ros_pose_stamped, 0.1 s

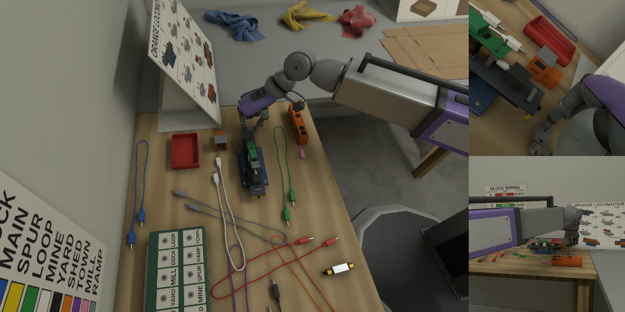R 680 -372 14, 0 0 -100, 100 -2 0, 0, tips 15 34 121, 16 65 122, 7 32 70, -8 28 65, -17 31 56. Base. Camera 804 128 625, -8 -55 -83, -99 14 0
pose: {position: {x: 0.6798, y: -0.3721, z: 0.0142}, orientation: {x: 0.714, y: 0.700, z: -0.001, w: 0.001}}
gripper: {position: 0.0002}
thumb: {thumb_x: 0.0153, thumb_y: 0.0336, thumb_z: 0.1210}
index: {index_x: 0.0155, index_y: 0.0652, index_z: 0.1224}
middle: {middle_x: 0.0068, middle_y: 0.0323, middle_z: 0.0701}
ring: {ring_x: -0.0075, ring_y: 0.0285, ring_z: 0.0645}
little: {little_x: -0.0166, little_y: 0.0307, little_z: 0.0563}
base: {forward: 0.0000, left: 0.0000, turn_left: 0.000}

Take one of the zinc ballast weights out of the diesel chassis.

pose: {position: {x: 0.6804, y: -0.3724, z: 0.0152}, orientation: {x: 0.714, y: 0.700, z: -0.001, w: 0.001}}
gripper: {position: 0.0009}
thumb: {thumb_x: 0.0154, thumb_y: 0.0329, thumb_z: 0.1208}
index: {index_x: 0.0154, index_y: 0.0654, index_z: 0.1223}
middle: {middle_x: 0.0068, middle_y: 0.0323, middle_z: 0.0711}
ring: {ring_x: -0.0076, ring_y: 0.0277, ring_z: 0.0643}
little: {little_x: -0.0162, little_y: 0.0307, little_z: 0.0569}
